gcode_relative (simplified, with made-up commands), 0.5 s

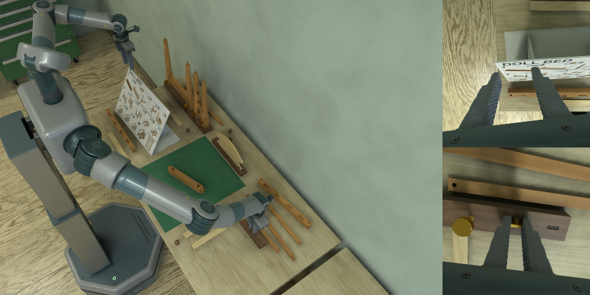R 577 -576 807, 0 0 -100, -1 -100 0, 17. L 501 481 1080, 1 0 -100, 14 -99 0, 48. Base. Camera 5 -1095 2448, 35 49 -80, 83 -56 2

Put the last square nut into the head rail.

T1 G91 G1 X-8.9 Y27.7 Z60.6 A-1.2 B-1.7 C12.1 S0.0
